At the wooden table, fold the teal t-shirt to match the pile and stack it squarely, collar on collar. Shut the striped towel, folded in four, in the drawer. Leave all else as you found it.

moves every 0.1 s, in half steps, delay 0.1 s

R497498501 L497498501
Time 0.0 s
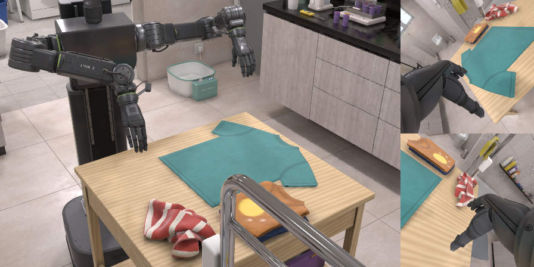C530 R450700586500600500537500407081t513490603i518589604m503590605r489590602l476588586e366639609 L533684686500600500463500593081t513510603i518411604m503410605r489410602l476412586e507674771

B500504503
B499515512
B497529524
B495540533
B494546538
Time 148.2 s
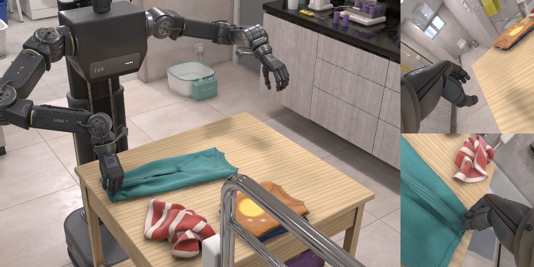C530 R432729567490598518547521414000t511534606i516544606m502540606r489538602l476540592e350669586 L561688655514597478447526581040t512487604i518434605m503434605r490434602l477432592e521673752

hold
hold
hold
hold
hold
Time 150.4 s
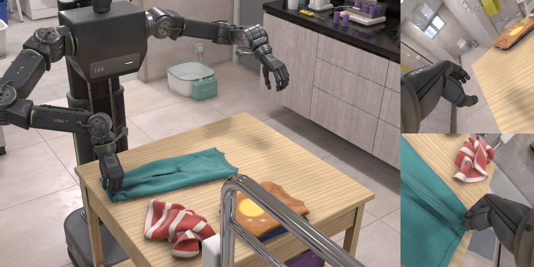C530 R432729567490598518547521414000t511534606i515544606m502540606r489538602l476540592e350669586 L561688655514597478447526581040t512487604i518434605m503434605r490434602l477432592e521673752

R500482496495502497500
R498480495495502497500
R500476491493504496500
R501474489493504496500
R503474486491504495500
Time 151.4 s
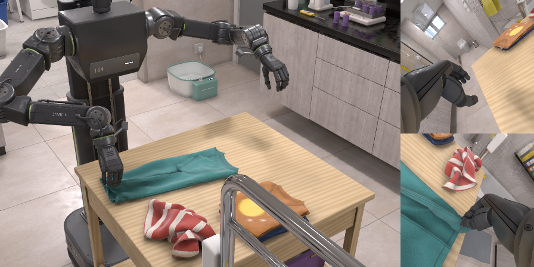C530 R434722562495599509545510411000t512534606i515544606m502540606r489538602l476540592e350667586 L561688655514597478447526581040t512487604i518434605m503434605r490434602l477432592e521673752

R512484468488504493500
R512486468489504494500
R514492469489504494500
R513494471491502495500
R512498473491500495500
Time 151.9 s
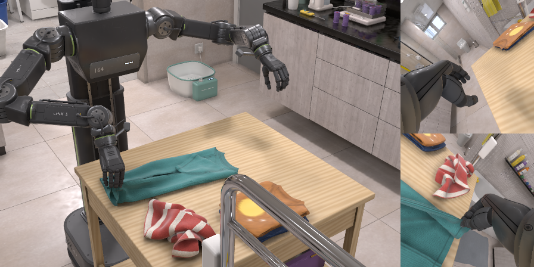C530 R437719555499600502543502410000t512534606i515544606m502540606r489538602l477540592e351667585 L561688655514597478447526581040t512487604i518434605m503434605r490434602l477432592e521673752

R511500474493500496500e515500497
R510502476493500496500e515500497
R508504480495500497500e513500498
R507506483e513502498
R505504487496500498500
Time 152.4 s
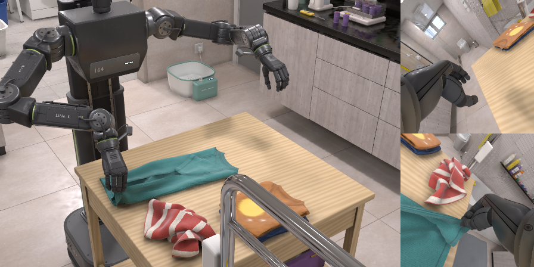C530 R440719550502600497542496409000t512533606i515544606m502540606r489538602l477540592e354667585 L561688655514597478447526581040t512487604i518434605m503434605r490434602l477432592e521673752

hold
R500500496
hold
hold
hold
hold
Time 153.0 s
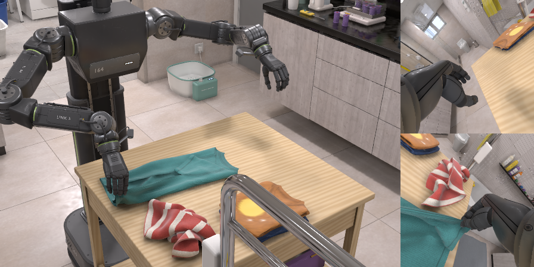C530 R441720548502600495542495410000t512533606i515544606m502540606r489538602l476540592e355668585 L561688655514597478447526581040t512487604i518434605m503434605r490434602l477432592e521673752

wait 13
R494500508498500499500
R491500513496500498500
R486502522493500496500
R483502527491500495500
R482504534488500493500
R480506537488500493500
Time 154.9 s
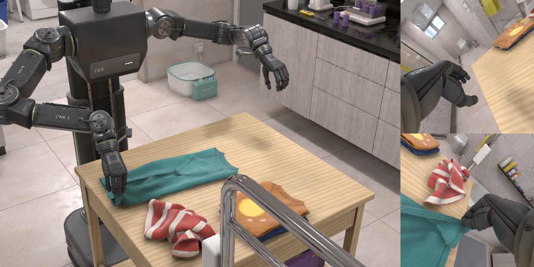C530 R439720551504600492542491410000t512533606i515544606m502540606r489538602l476540592e352668585 L561688655514597478447526581040t512487604i518434605m503434605r490434602l477432592e521673752

R479510541486500493500
R477512540485500494500
R477518540483500493500
R478522538484500492500
R479526536484500492500
